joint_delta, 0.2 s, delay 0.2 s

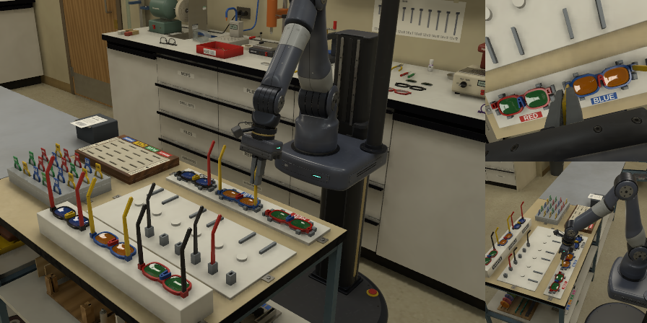R joints -11 26 107 -4 35 15, 455 69 98, 21 0 -98, -1 -100 0, 4. Torso joints 540. Base. Camera 1452 892 730, -69 -60 -41, -66 75 1

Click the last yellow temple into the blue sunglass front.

R500507501499492500496
